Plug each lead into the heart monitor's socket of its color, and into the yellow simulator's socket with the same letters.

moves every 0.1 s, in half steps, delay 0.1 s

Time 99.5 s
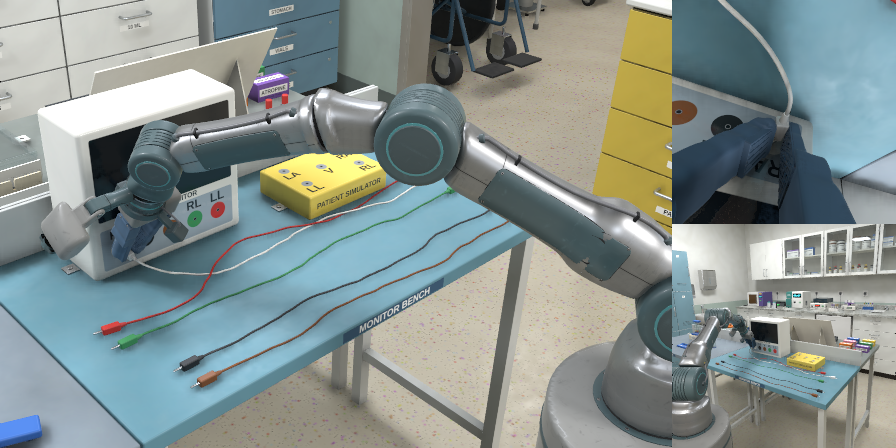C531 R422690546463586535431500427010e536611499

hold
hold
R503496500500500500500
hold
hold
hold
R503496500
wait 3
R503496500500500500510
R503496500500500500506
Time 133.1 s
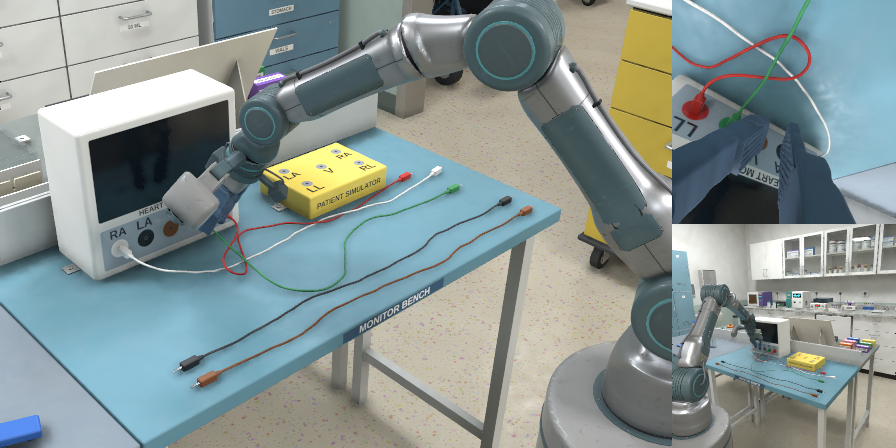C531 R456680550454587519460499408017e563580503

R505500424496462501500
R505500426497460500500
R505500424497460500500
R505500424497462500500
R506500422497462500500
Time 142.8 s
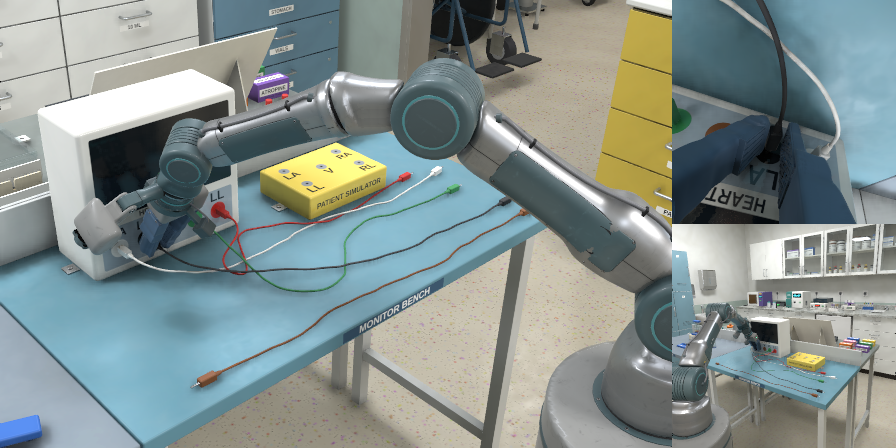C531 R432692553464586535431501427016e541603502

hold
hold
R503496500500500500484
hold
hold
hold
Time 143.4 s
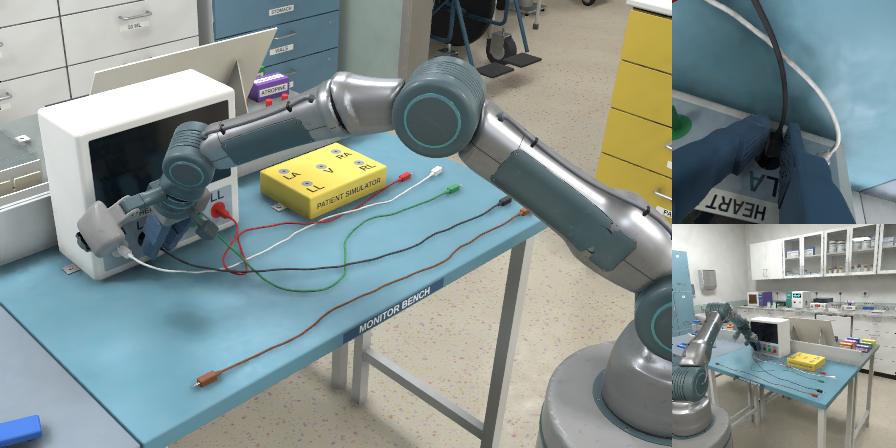C531 R433693553464586535431501427014e541603502

hold
hold
R500496500
R496494504
R490494510
R486494514
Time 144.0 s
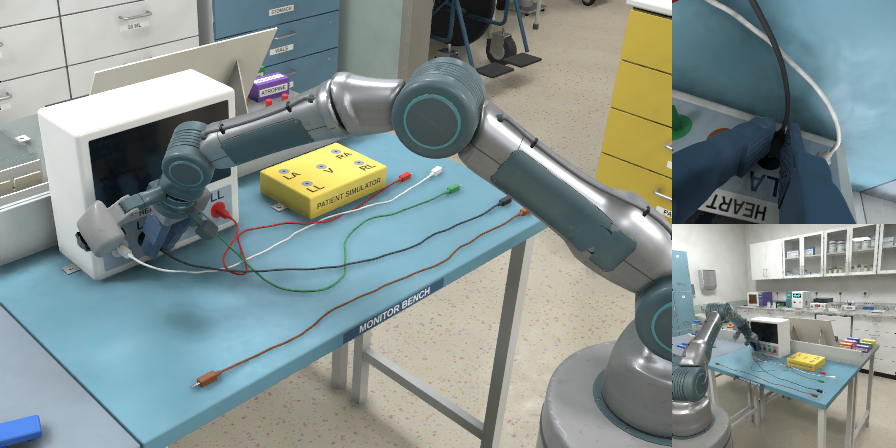C531 R433693553464586535431501428011e541603502

R486494514
hold
R492498509
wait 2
R497498503501500501500
R503498497500500500500
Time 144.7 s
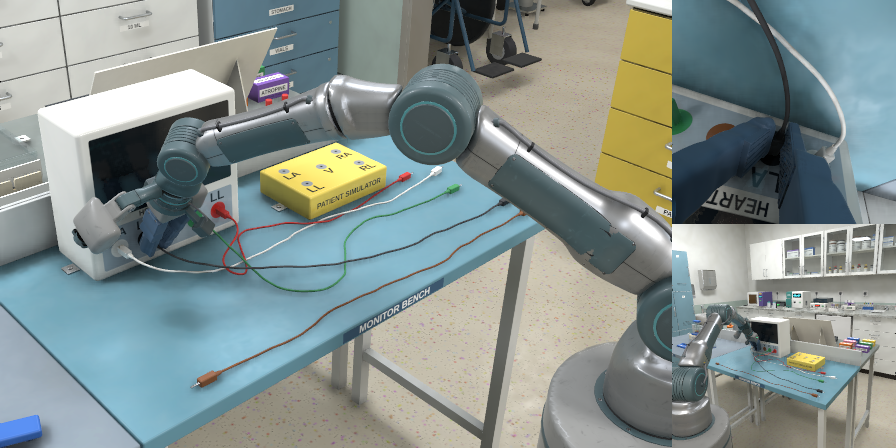C531 R432692554465587535431501428011e540606503

hold
hold
R504498499
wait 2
R503498497500500500510
R503498497500500500506
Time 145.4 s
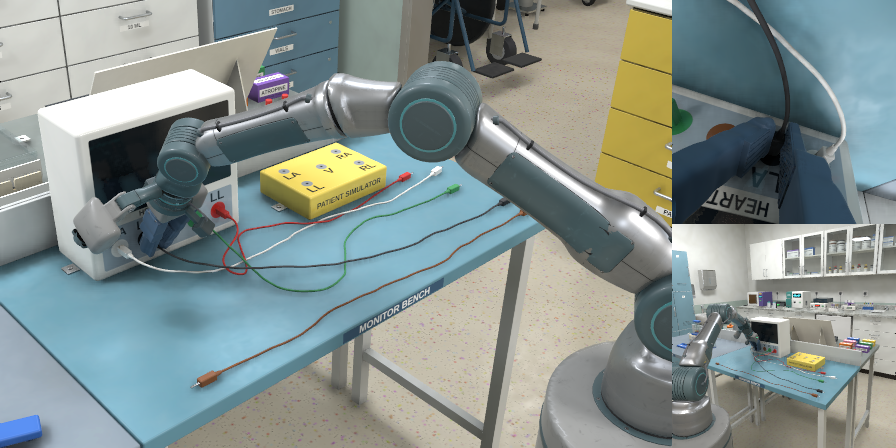C531 R432692554465587535431501428011e540605503

hold
hold
hold
hold
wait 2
R510476490
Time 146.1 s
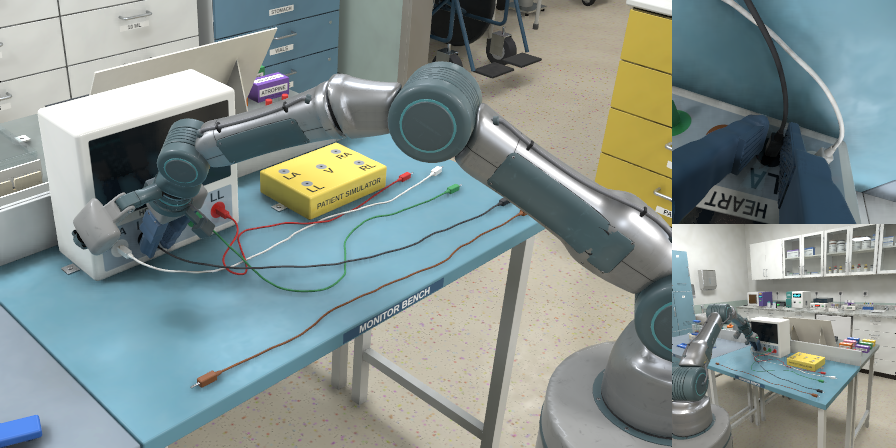C531 R432693554465587535431501428017e540605503

R517456480500498500500
R525440469499486501500
R531444460499472501500
R532456450497464500500
R530472440497462500500
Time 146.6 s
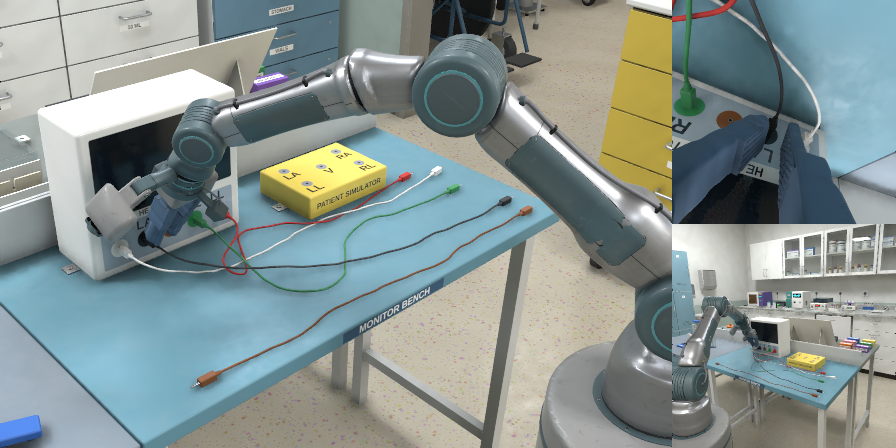C531 R437682547460587530441500419017e547595500

R529488436497462500500
R529496433497462500500
R529500433497462500500
R530502432497462500500
R530502432496462499500
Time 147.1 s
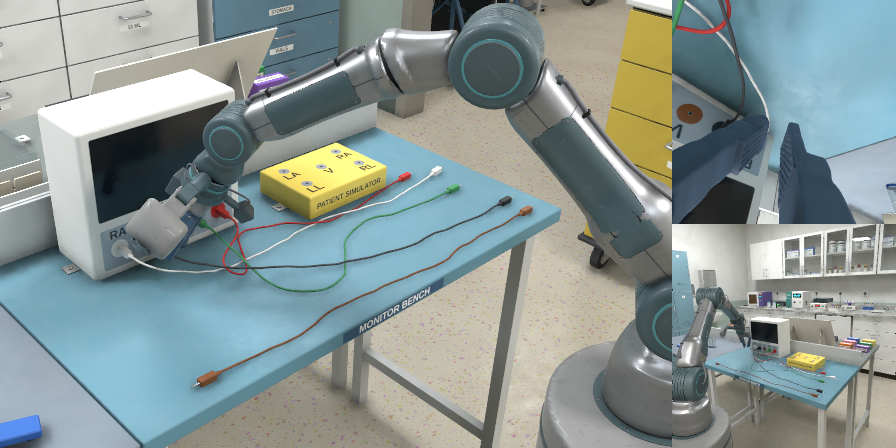C531 R444680530452587513471499404017e556584497

R530500432496462499500
R530500432497462500500
R530500432497462500500
R530500432496462501500
R530500432496462501500
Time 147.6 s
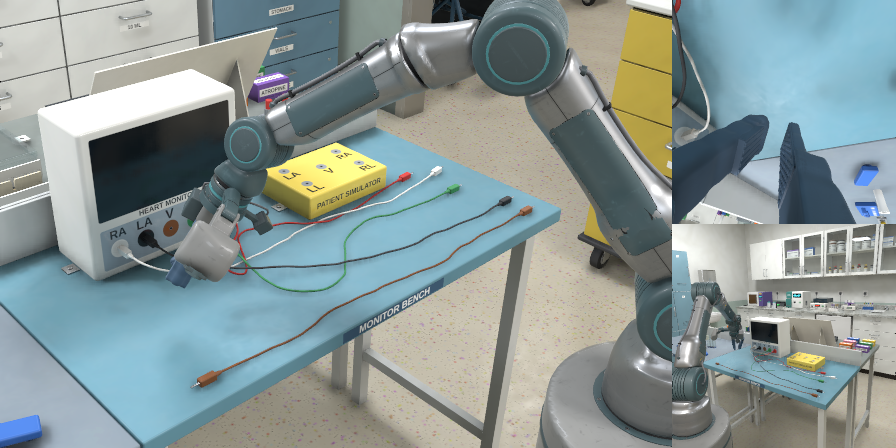C531 R451681513451587495504496400017e562578494

R532500433497462500500
R532500433497462500500
R532502433497460500500
R533502432497460500500
R532502433497462500500
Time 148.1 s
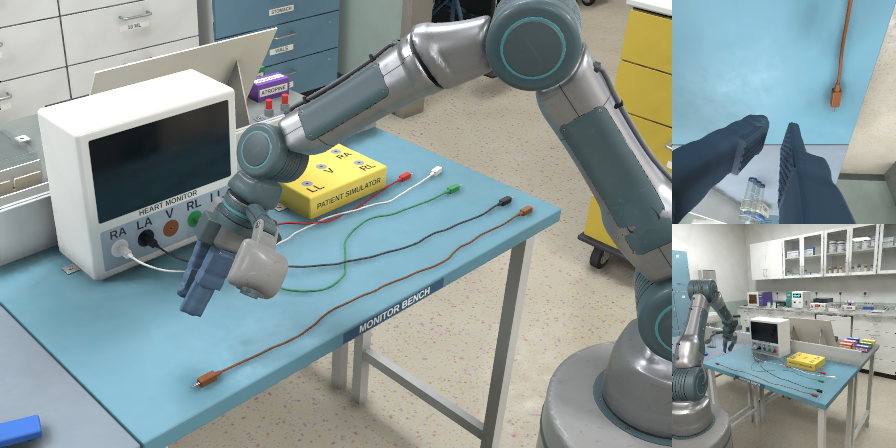C531 R458682495455586476538494408017e565575491

R532506436497464500500
R529518442497464500500
R526528450497466500500
R517532469497476500500
R508528486497488500500
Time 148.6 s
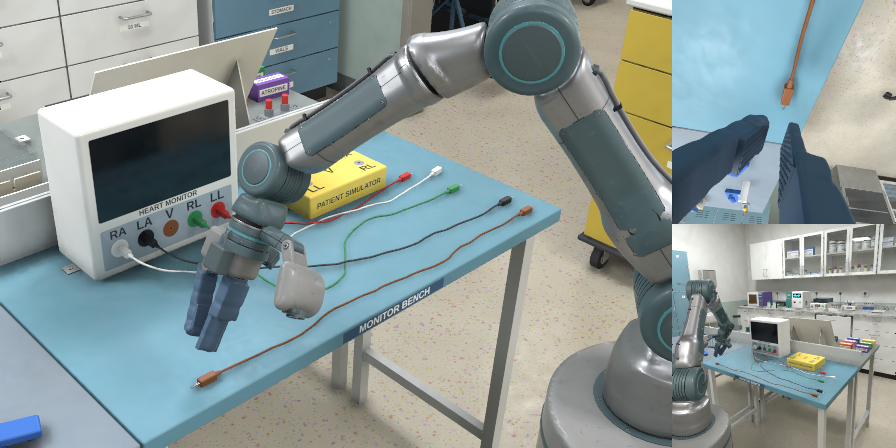C531 R465687481465586462565493424017e564576489

R504516496500494500500
R504504499500498500500
hold
R503496500
R501498501
R503514500
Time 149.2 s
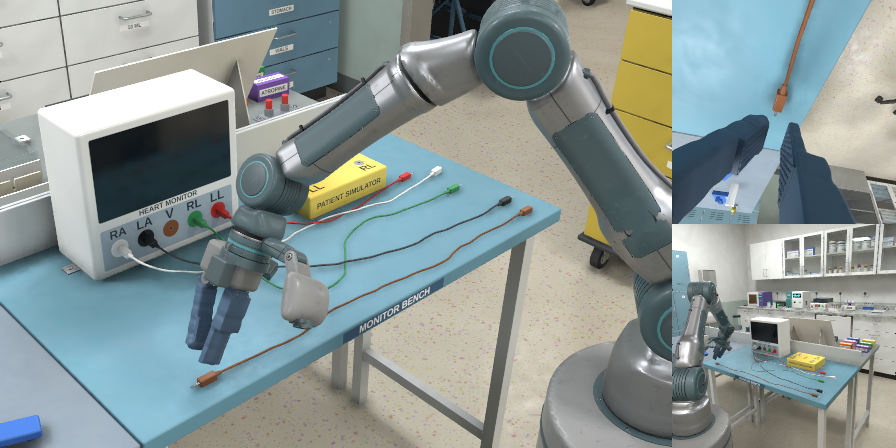C531 R465690480467585460568492427017e562578489

R504530501
R503534500
R501530501
R503522500
R503518500
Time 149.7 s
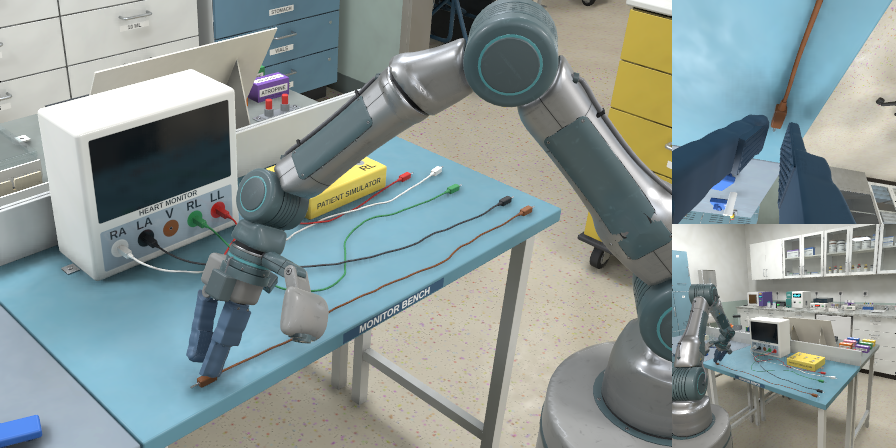C531 R465697480467585460568492427017e558580490

R503510500
R503508500
hold
hold
R503502497501500499483
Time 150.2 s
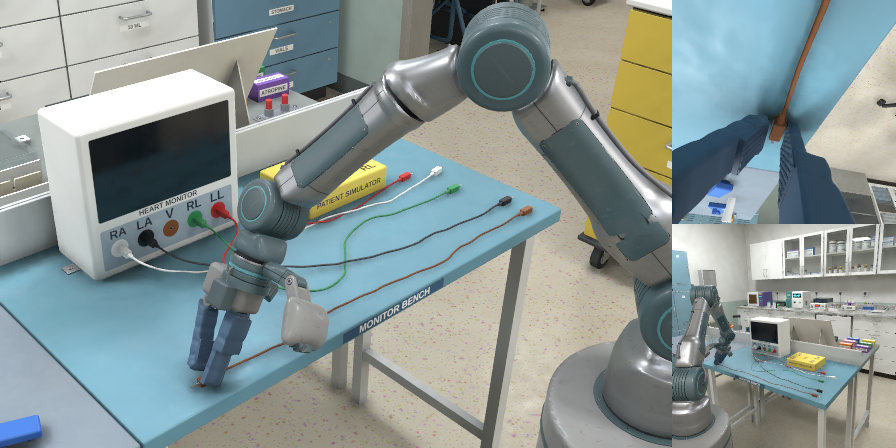C531 R465700480466585460568492427017e557582491

hold
hold
hold
hold
hold
R503476500500504500500
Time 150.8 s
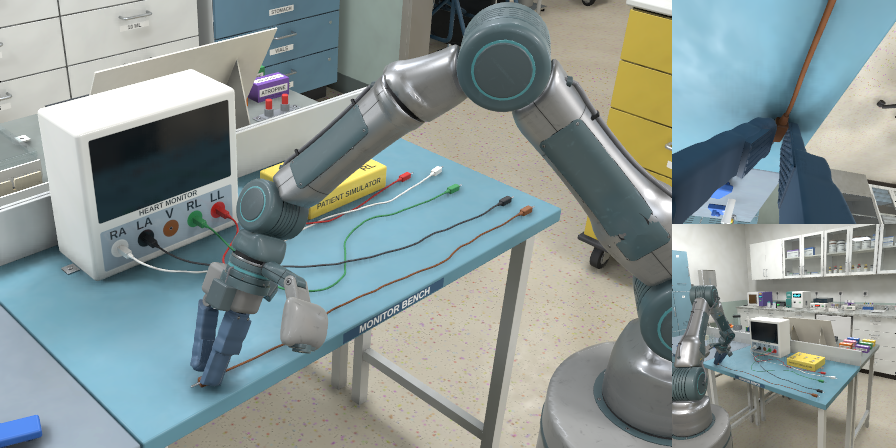C531 R465700480467586461567492427010e557582490

R501452501500512500500
R499428513501524501500
R496428527501532501500
R489438548503538500500
R485454564503540500500
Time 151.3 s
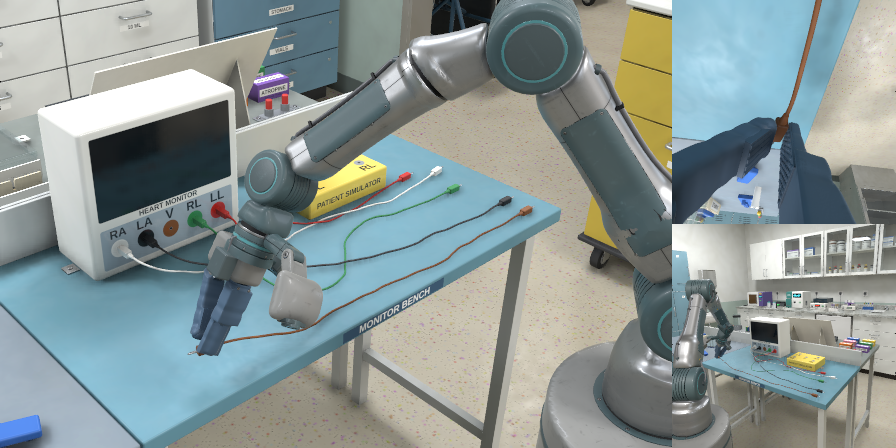C531 R465687484460586468553493415010e564576489

R484472577503540500500
R485484581503540500500
R484492582503540500500
R484494582504540501500
R484494582504540501500
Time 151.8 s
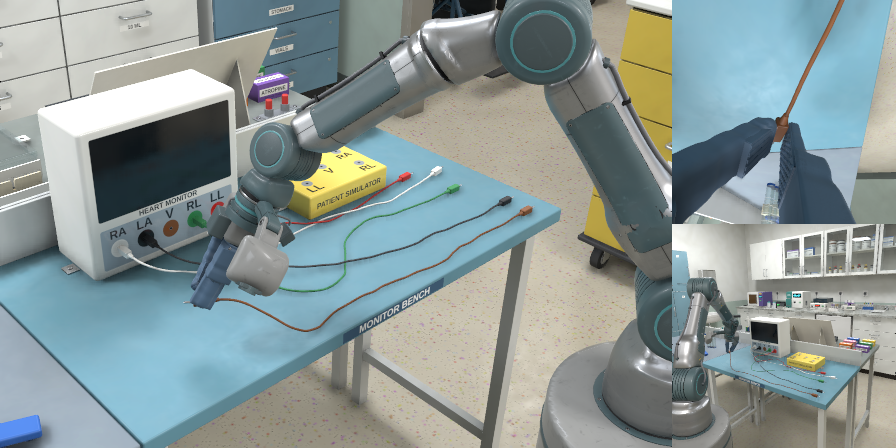C531 R460682504452587485519494402010e568574491

R484494582504540501500
R484494582503540500500
R486494584503540500500
R487494585504542501500
R487494582504542501500
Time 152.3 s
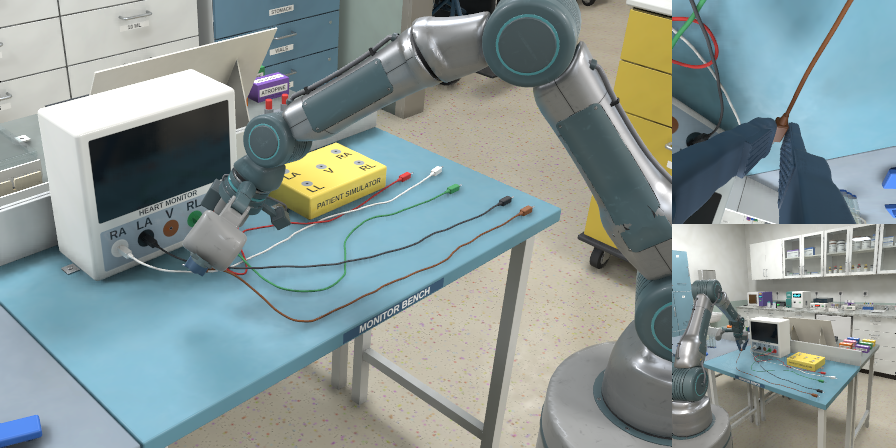C531 R455682526451587505484497401010e565576495

R485496581503540500500
R484498582503540500500
R483506581504540501500
R477512575504540501500
R474522567504540501500
